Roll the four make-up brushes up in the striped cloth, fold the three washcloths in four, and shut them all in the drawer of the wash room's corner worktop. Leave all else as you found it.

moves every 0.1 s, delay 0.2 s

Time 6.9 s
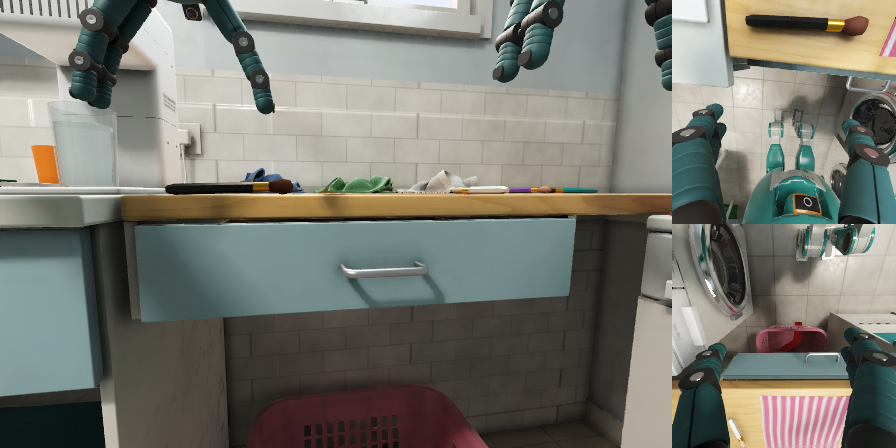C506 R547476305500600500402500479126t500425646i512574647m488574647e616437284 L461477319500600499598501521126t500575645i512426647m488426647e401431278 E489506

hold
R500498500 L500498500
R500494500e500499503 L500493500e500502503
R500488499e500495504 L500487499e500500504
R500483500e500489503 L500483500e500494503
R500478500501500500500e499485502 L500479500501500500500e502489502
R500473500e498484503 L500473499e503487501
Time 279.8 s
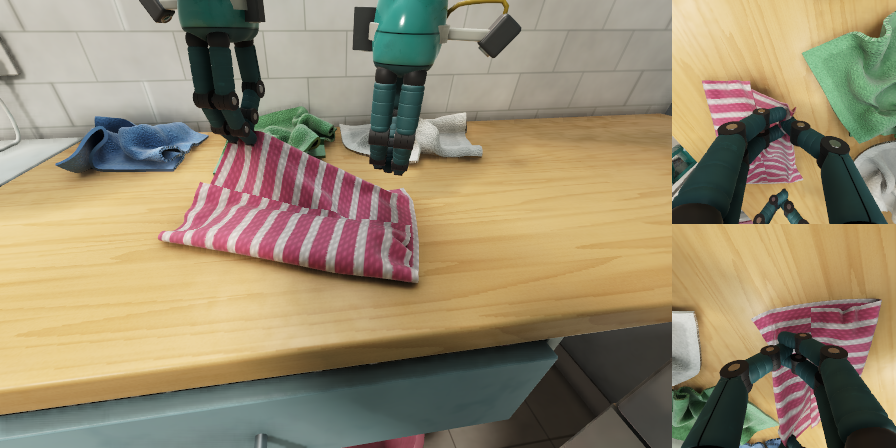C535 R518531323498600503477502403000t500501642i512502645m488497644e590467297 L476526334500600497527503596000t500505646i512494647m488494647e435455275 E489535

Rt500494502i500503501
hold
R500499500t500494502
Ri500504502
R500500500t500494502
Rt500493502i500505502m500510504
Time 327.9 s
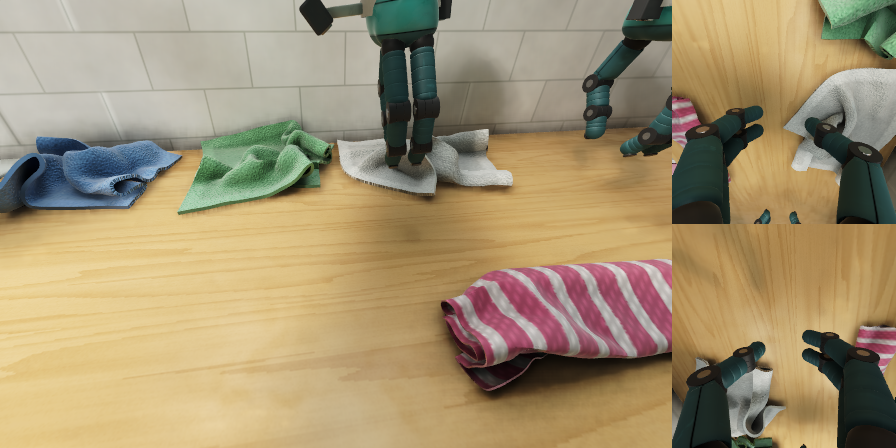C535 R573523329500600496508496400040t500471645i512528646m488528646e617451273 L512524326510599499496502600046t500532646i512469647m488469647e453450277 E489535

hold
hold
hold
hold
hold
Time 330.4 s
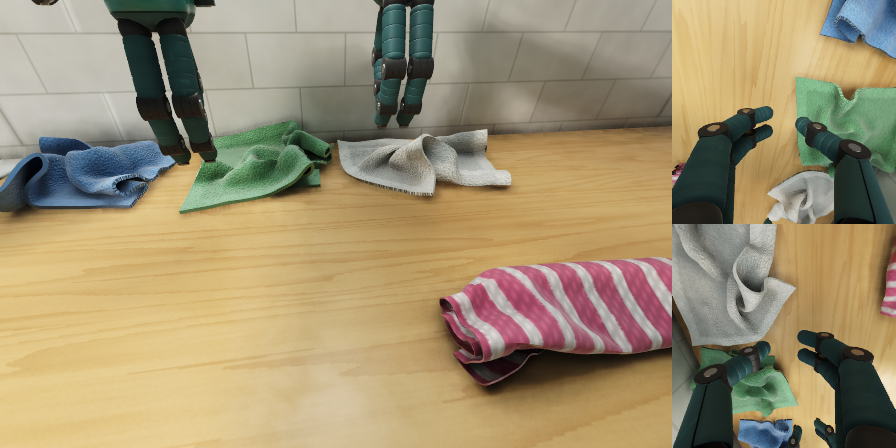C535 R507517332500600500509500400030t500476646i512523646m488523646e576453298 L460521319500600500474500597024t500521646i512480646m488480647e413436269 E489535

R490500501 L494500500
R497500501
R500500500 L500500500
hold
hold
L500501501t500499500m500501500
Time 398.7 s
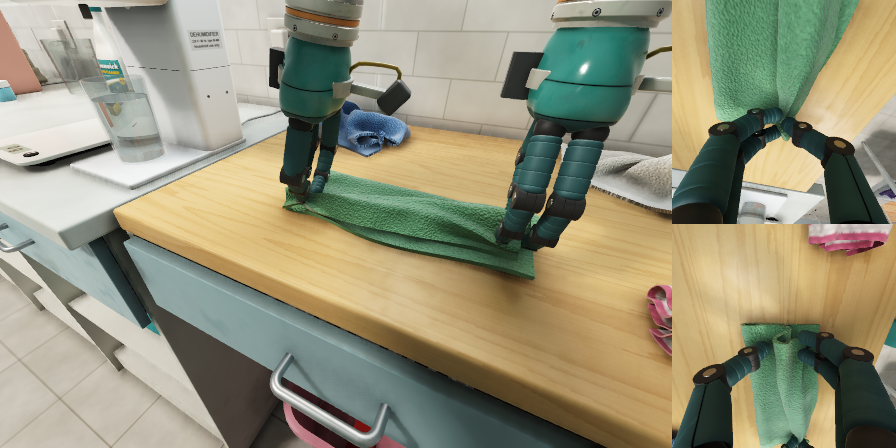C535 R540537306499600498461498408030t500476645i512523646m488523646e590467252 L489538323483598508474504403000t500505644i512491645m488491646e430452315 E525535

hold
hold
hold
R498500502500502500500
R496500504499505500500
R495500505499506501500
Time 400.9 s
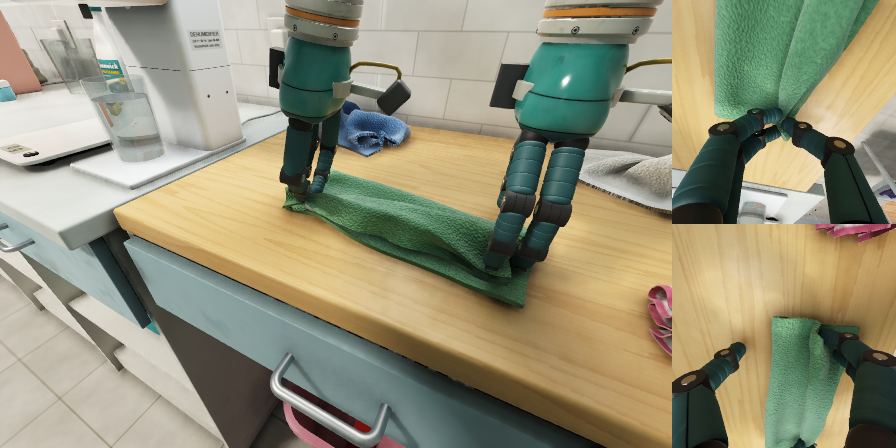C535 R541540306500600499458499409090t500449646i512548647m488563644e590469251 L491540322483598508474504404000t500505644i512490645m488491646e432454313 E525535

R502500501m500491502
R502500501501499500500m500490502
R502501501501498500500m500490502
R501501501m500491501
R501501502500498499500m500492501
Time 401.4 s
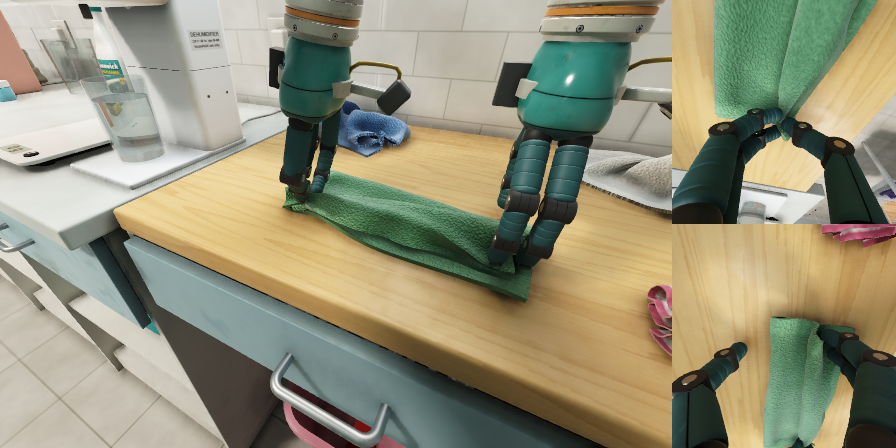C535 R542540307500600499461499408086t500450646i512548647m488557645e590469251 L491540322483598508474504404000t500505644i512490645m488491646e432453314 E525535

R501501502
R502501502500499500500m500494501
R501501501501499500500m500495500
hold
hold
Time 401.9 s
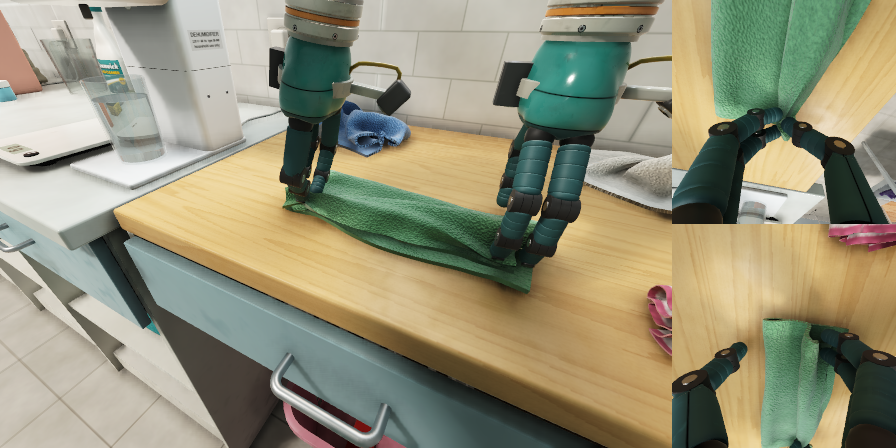C535 R542540307500600499464499407082t500450646i512548647m488549647e590469251 L491540322483598508474504404000t500505644i512490645m488491646e432454314 E525535

hold
R500499499504500498500t500504500i500496500m500494500
R499497497508500497500t500512500i500488500m500487500
R499496496510500496500
R499497496509500496500t500509500i500488500m500488500
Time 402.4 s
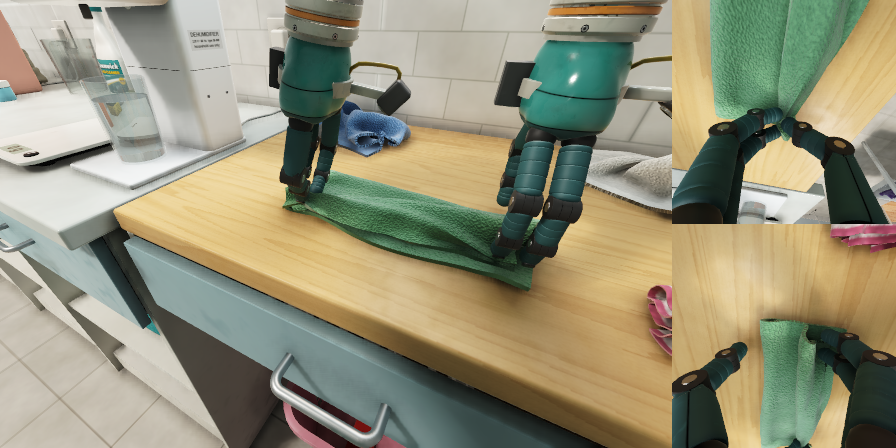C535 R541539309501600502465502406080t500450646i512548647m488546646e590468252 L489538323483598508474504403000t500505644i512490645m488491646e430452315 E525535

R498498497507500497500t500510500i500488500m500488500
R498499497505500498500t500511500i500488500m500488500e503494498
R499500497503500499500t500512500i500488500m500488500
R499500498502500499500t500512500i500494500m500495500
R499500497502500499500t500506500i500494500m500495500
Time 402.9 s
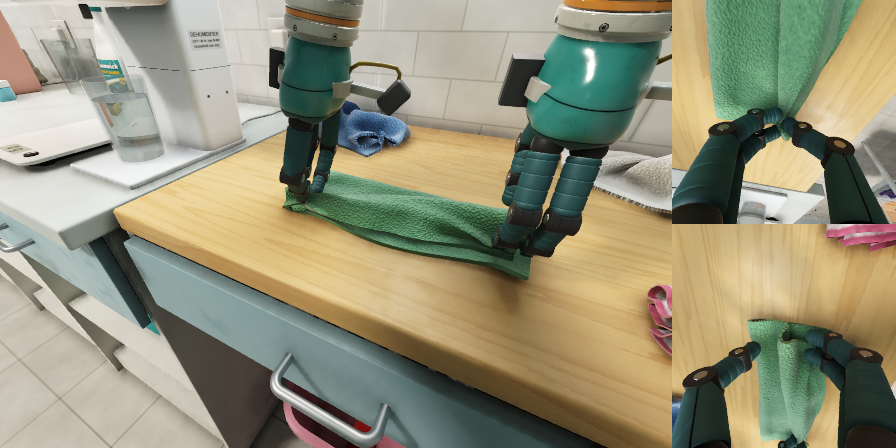C535 R540537307506598516465517408045t500467646i512530647m488528647e593464250 L489538323483598508474504403000t500505644i512490645m488491646e430452315 E525535

R499500497502500499500t500501500i500499500m500499500
R499501497t500504499i500495499m500495499
R498501497t500510497i500492498m500492498
R498502497t500514495i500489497m500490497
R499502498499500501500t500510497m500492498
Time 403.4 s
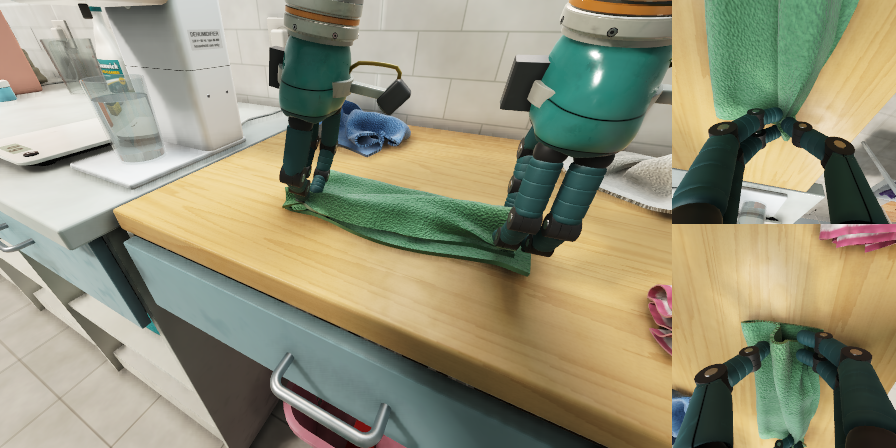C535 R540537305508598520466521409027t500477646i512522647m488520646e594464249 L489538323483598508474504403000t500505644i512490645m488491646e430452315 E525535

R499502498497500501500t500503499i500496499m500496499
R499501498496500501500t500498502i500500501m500499501
R499501498495500502500t500497502m500501501
R499502498495500502500t500497502i500501501m500502502
R499502498494500502500i500501501
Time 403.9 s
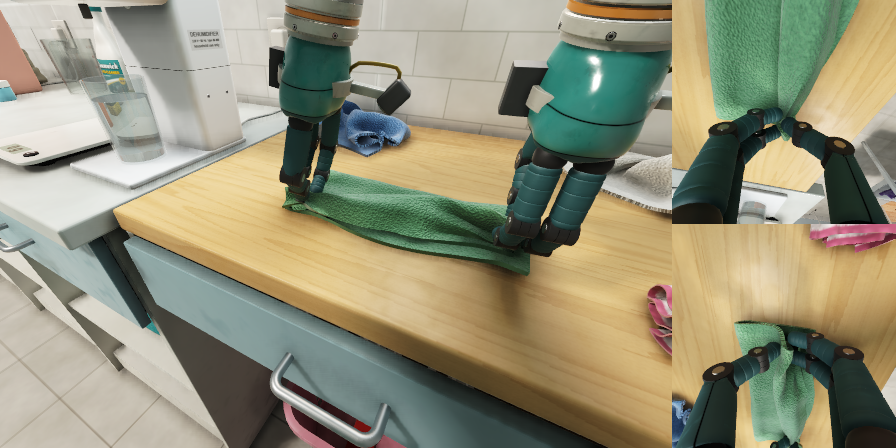C535 R539538304506598516465517408007t500488642i512512644m488511644e593464249 L489538323483598508474504403000t500505644i512490645m488491646e430452315 E525535

R499502498493500503500t500498501
R500502499491500504500
R500503501489500504500
R500503502489500504500
R500503501490500504500
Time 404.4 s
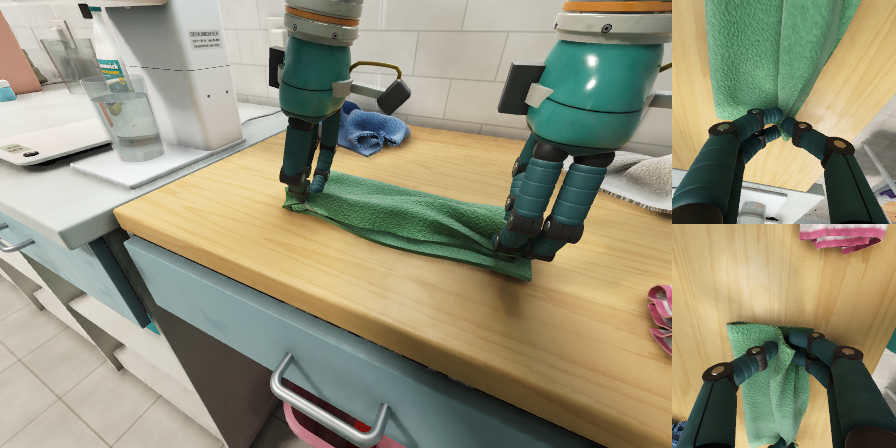C535 R539538302501600503465503407011t500485645i512514646m488512646e592466250 L489538323483598508474504403000t500505644i512490645m488491646e430452315 E525535

R500502500494500503500
hold
hold
R501501502t500499501i500501501m500502501
R502501503499500500500t500493501i500507501m500508502
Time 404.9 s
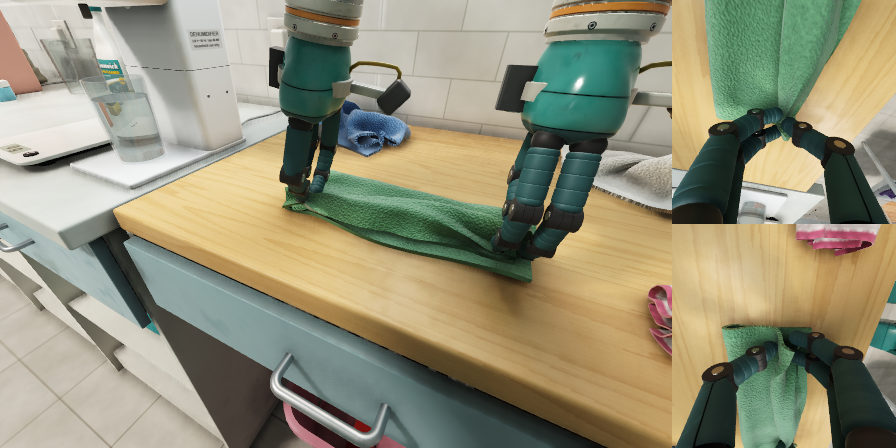C535 R540540301495599489465488407011t500484645i512514646m488512646e591470251 L491539322483598508474504404000t500505644i512490645m488491646e431453314 E525535

R502501504500500499500t500482501i500518501m500519501
R501502504t500475501i500524500m500526501
R501501503502500499500t500477500i500520499m500525500
R502501503502500499500t500481499m500518499
R502502504502500499500t500485499m500507499
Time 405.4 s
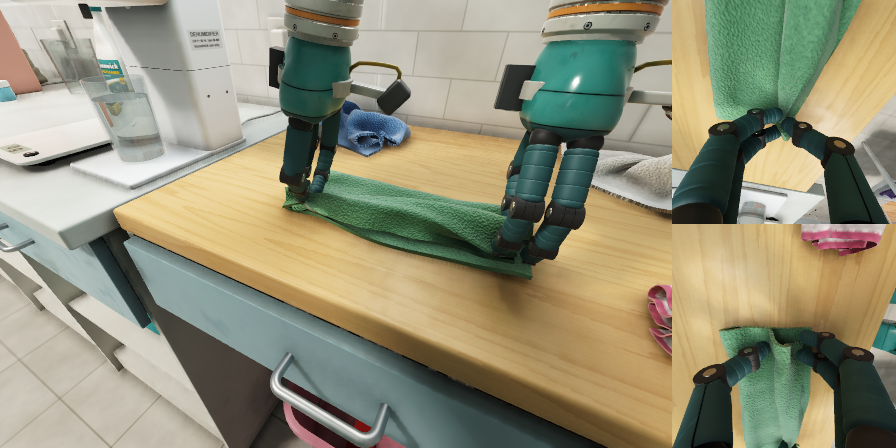C535 R539539304496599489465488407038t500472645i512529647m488526647e588469253 L489538323483598508474504403000t500505644i512490645m488491646e430452315 E525535

R502502504t500490500i500502500m500501500
R502501503501500499500t500493500
R502501503501500499500
R502501504t500498500m500499500
R502501504501500500500t500500501
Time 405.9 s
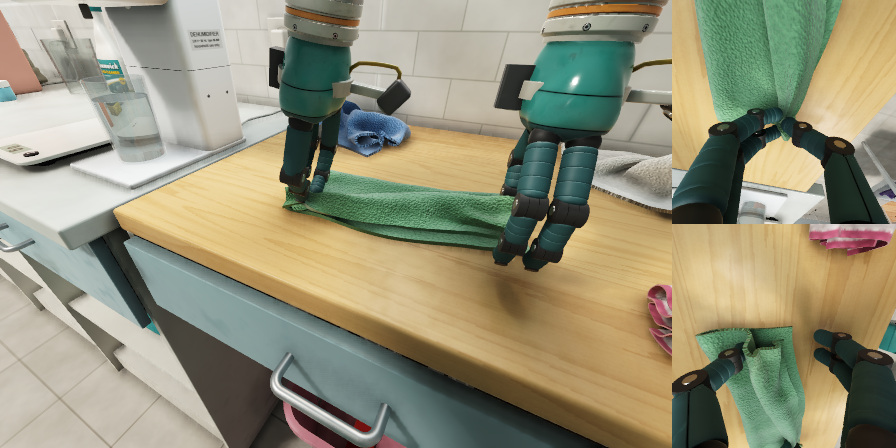C535 R540539305497600492465491407070t500454645i512541646m488542646e589468253 L489538323483598508474504403000t500505644i512490645m488491646e430452315 E525535

R501501504t500501501
R501501503501500499500t500502501
R501501503t500502501
R502501503t500502501
R502501503
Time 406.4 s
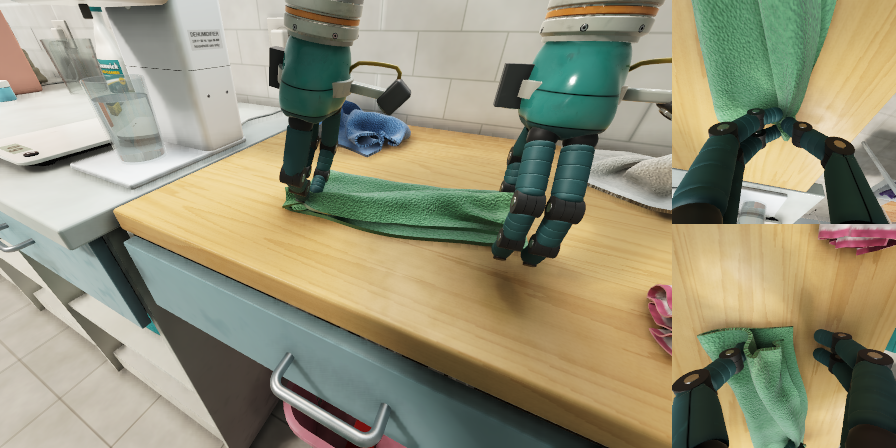C535 R540539307498600494465493407069t500455645i512541646m488541646e588468253 L489538323483598508474504403000t500505644i512490645m488491646e430452315 E525535

R502501503501501500500
R501501502t500499500
R501501501500500500500
hold
hold
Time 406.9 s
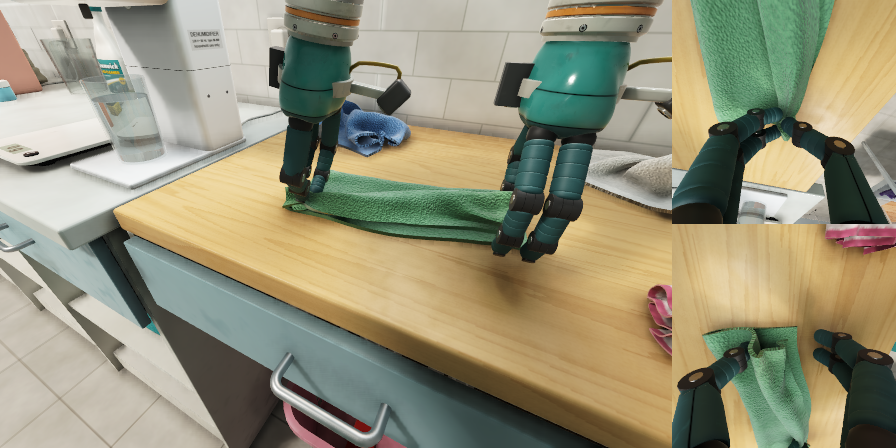C535 R542540307498600495464495407065t500459646i512541646m488541646e590470251 L491539322483598508474504404000t500505644i512490645m488491646e432453314 E525535

R500500501t500503500i500496500m500496500
R501498502502500499500t500505500i500495500m500495500
R500497503i500495500m500495500
R499497504502500499500t500505500i500495500m500495500
R498498504502500499500t500505500i500495500m500495500
R498500503502500499500t500505500i500495500m500495500e498495500
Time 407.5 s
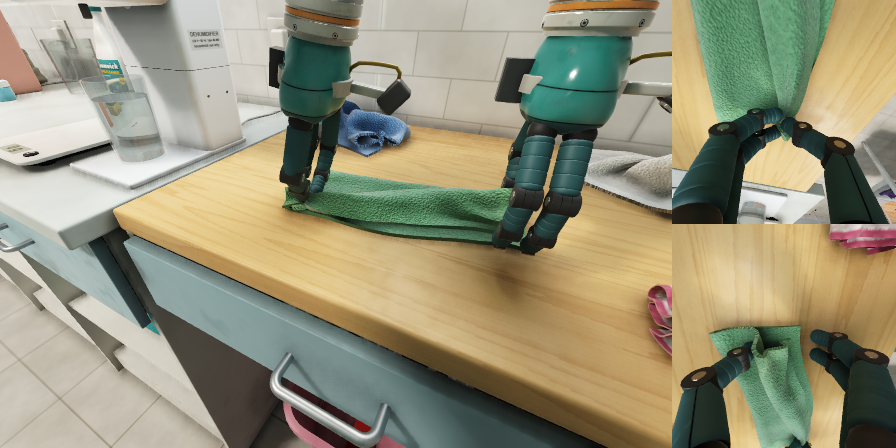C535 R541538309499600497465497406056t500463646i512536647m488536647e588468253 L489538323483598508474504403000t500505644i512490645m488491646e430452315 E525535

R498501503t500505500i500495500m500495500
R498500504t500506500i500495500m500495500
R499501504t500506500i500495500m500495500
R499500504t500506500i500495500m500495500
R499499503t500506500i500495500m500495500
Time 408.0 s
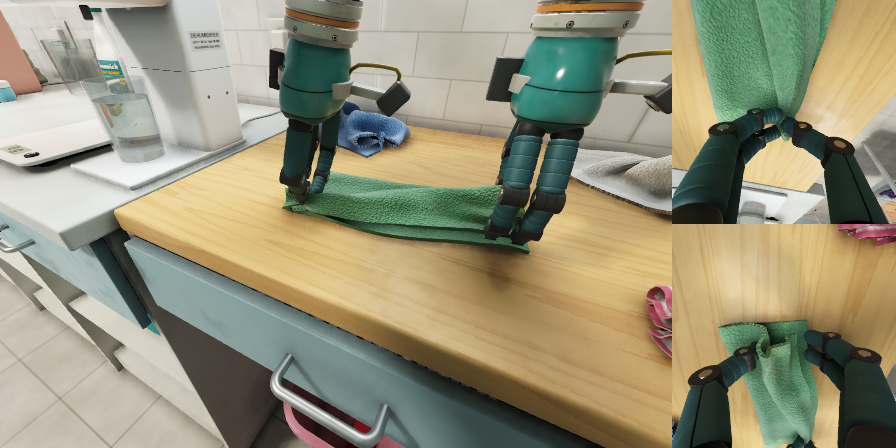C535 R540538311500600500465500406041t500471646i512529647m488529647e587467254 L489539323483598508474504403000t500505644i512490645m488491646e430453315 E525535

R500500503t500506500i500495500m500495500
R501500503t500506500i500495500m500495500
R501500502t500506500i500495500m500495500
R501500502t500506500i500495500m500495500
R501500502t500506500i500495500m500495500
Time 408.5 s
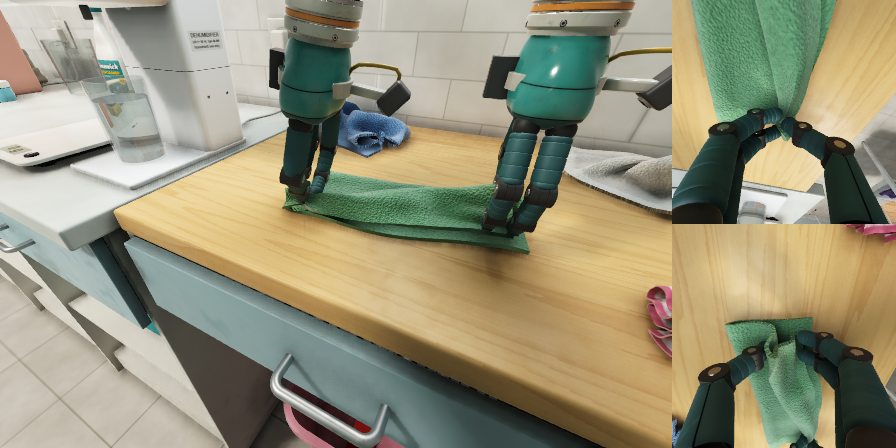C535 R540538313500600500465500406024t500480646i512522647m488522647e585467255 L489539323483598508474504403000t500505644i512490645m488491646e430452315 E525535

R501500503t500506500i500495500m500495500
R501501503t500506500i500495500m500495500
R501501502t500506500i500495500m500495500
R501500502t500506500i500495500m500495500
R501500503t500506500i500495500m500495500
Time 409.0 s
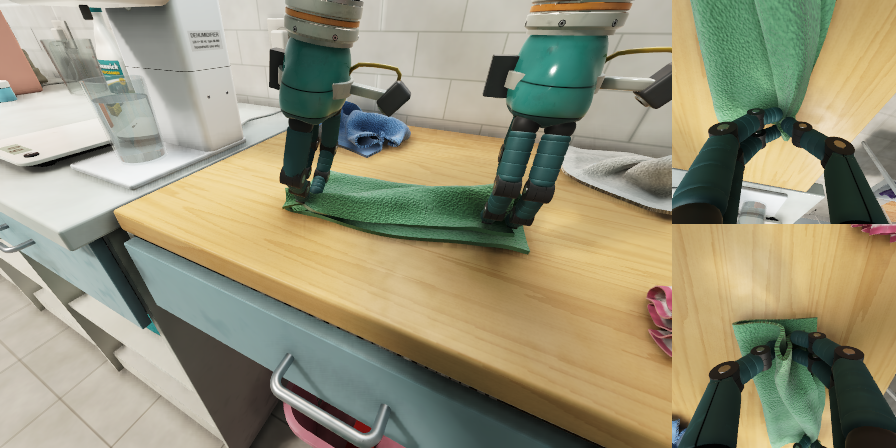C535 R541538314500600500465500406008t500489646i512515647m488515647e585467255 L489539323483598508474504403000t500505644i512490645m488491646e430452315 E525535

R501500503t500507500i500494500m500494500
R501500502t500507499i500493499m500493499
R501500502t500503498i500492499m500492499
Rt500505497i500496498m500495498
Rt500511495i500492496m500492496
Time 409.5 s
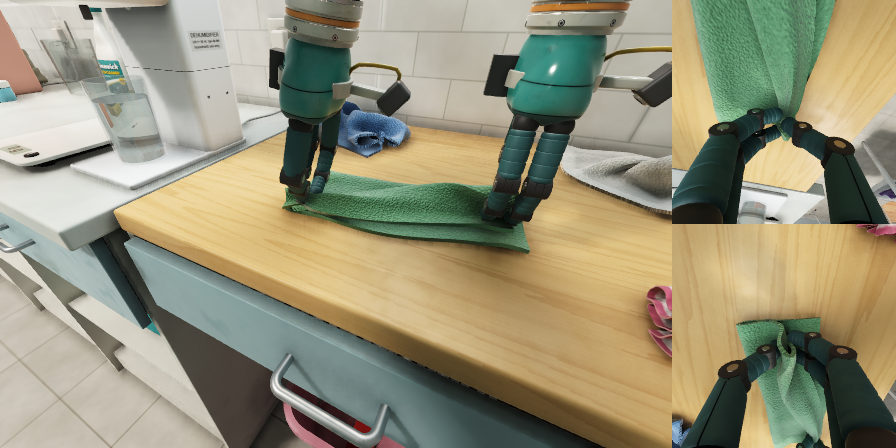C535 R541538315500600500465500406003t500493648i512512648m488513648e584467255 L489539323483598508474504403000t500505644i512490645m488491646e430452315 E525535

Rt500517493i500489495m500489495
Rt500520491i500486494m500486494
hold
Rt500518491
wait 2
R501499501501501500500 L501499502
R502497503 L502496505
R503494505 L504489509501501499500
R503492507501501499500 L506483512
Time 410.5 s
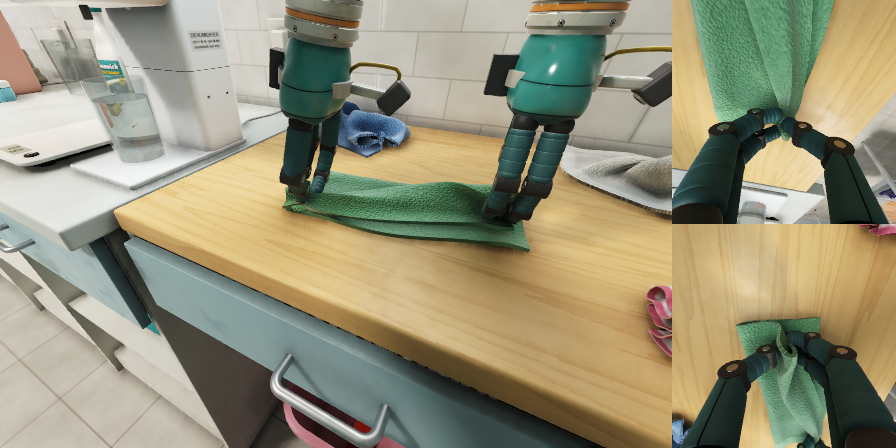C535 R542538316500600500464500407001t500494647i512511648m488512648e584467255 L489538324483598508474504403000t500505644i512490645m488491646e430452315 E525535

R504489508502501499500 L508479515501501499500
R505488509503501499500 L509478515502502499500
R505487509503501499500 L509477515502502499500e504487498
R505486509502501499500 L509476515502502498500
R505486508502501499500 L509476515502502498500
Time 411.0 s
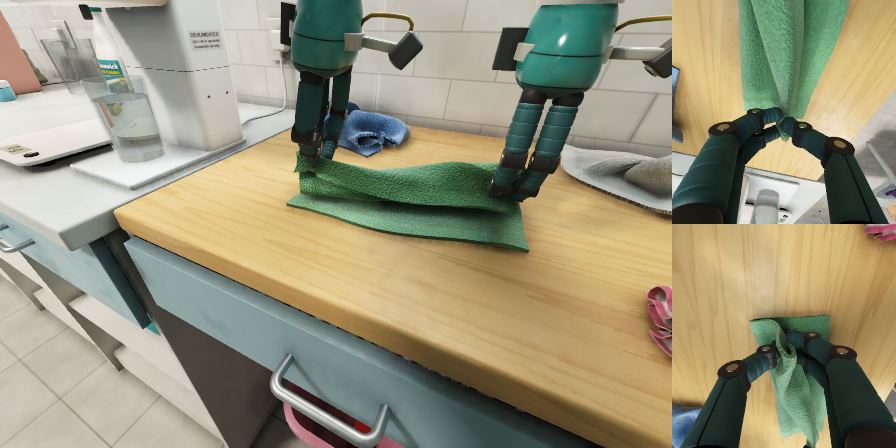C535 R545534318502600503463504407001t500494647i512511648m488512648e585466254 L494530329485598511472506404000t500505644i512490645m488491646e432450313 E525535

R505485508503501499500 L509476514503501498500
R506484508503501498500 L510476513503501498500
R508483507503500498500 L510476512503501498500
R508483506504500498500 L511476512503500498500
R508482506504500499500 L512475512503500498500
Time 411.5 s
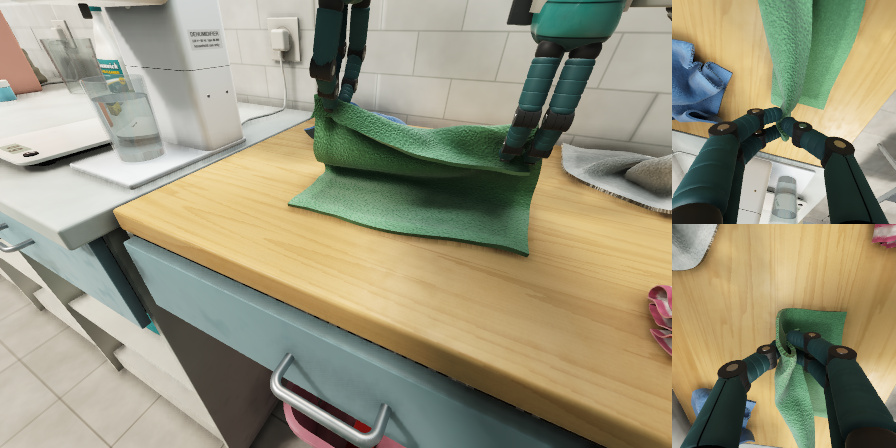C535 R548525323504600508461509408001t500494647i512511648m488512648e585461254 L499517337489598516470512405000t500505644i512490645m488491646e434444312 E525535

R508482506503500499500e501487497 L512476511503501498500
R508482506503500498500 L512477511503501497500
R508482506504500498500 L511478510503501497500
R508485505503500499500 L509480509503500498500
R507485505503500499500 L509482509503500498500
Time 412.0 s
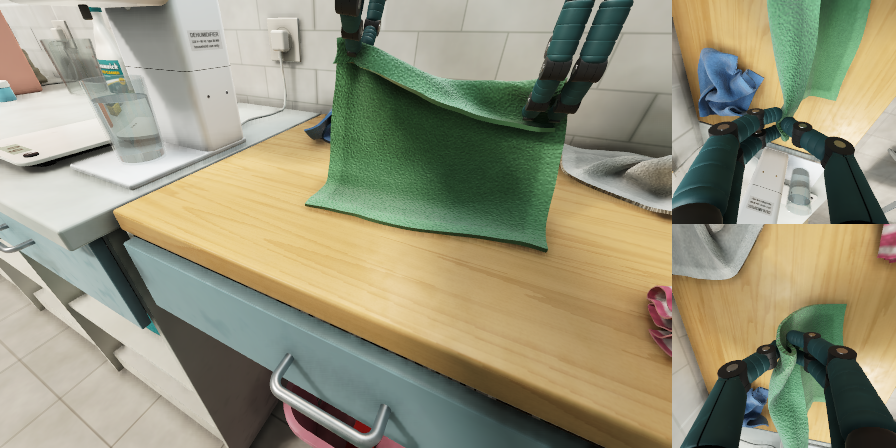C535 R551514328507599515462517409001t500494647i512511648m488512648e585454254 L504502345493598521470518406000t500505644i512490645m488491646e437438312 E525535

R506485505503500498500 L508483508503501498500
R506486504 L507484507503501499500
R506487504502500499500 L507485507503500499500
R506488504503500499500 L508486507502500499500
R506488504 L507487507502500499500
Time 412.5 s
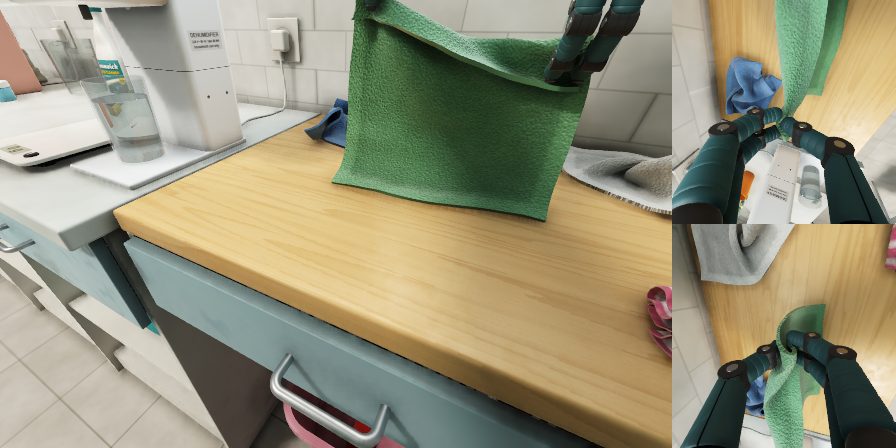C535 R555506331510597520463522410001t500494647i512511648m488512648e585451253 L509492350497596526469524408000t500505644i512490645m488491646e440435310 E525535

R505488504502500499500 L506487506502501499500
R504488504502500499500 L505488506502501499500
R505489504502500499500 L505489506503500499500
R505490504502500499500 L506491505503500499500
R505491503503500499500 L505492504502500499500
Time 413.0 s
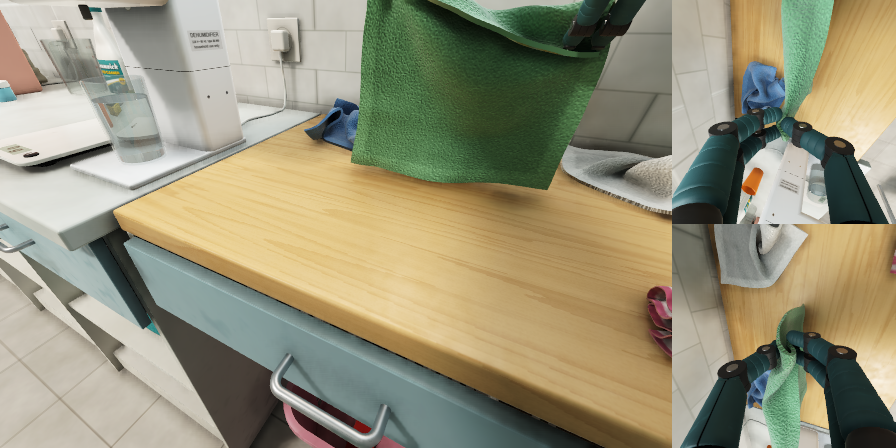C535 R559500332511596524463527411001t500493647i512511647m488512647e587449251 L514486352499595530469528409000t500505644i512490645m488491646e445434308 E525535

R504492502502500499500 L503493503502500499500
R502495501501500499500 L502495502
R500497501
hold
L500500500
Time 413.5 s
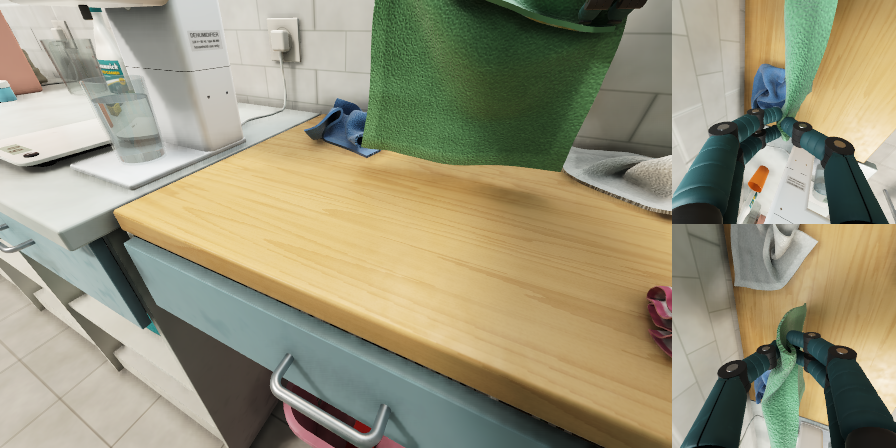C535 R560495335513595528464531412001t500493647i512511647m488512647e586446252 L515481356501594534470532410000t500505644i512490645m488491646e445432309 E525535

hold
R500500500
hold
hold
hold
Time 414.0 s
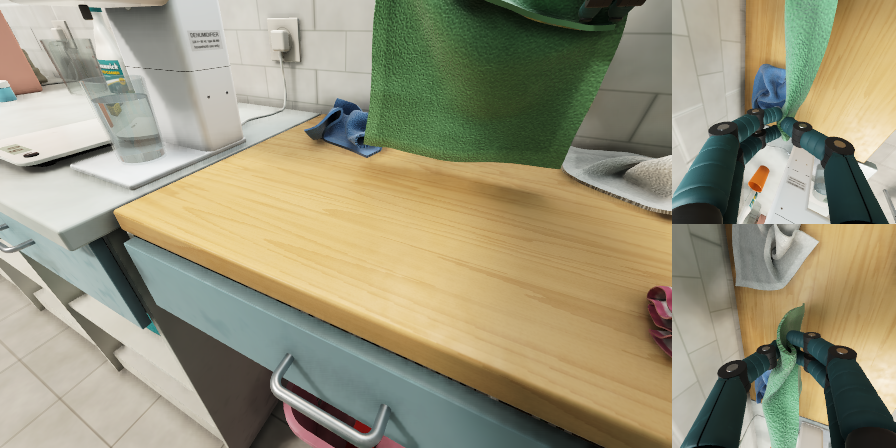C535 R562496333513595528463531412001t500493647i512511647m488512647e587447250 L516482354501594534470532410000t500505644i512490645m488491646e447433307 E525535

hold
hold
hold
hold
hold
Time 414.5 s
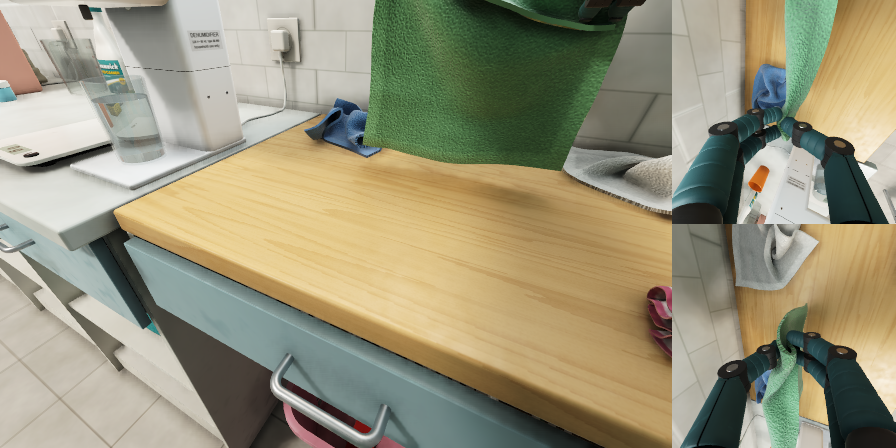C535 R562496333513595528463531412001t500493647i512511647m488512647e587447250 L516482354501594534470532410000t500505644i512490645m488491646e447433307 E525535

hold
hold
hold
hold
hold
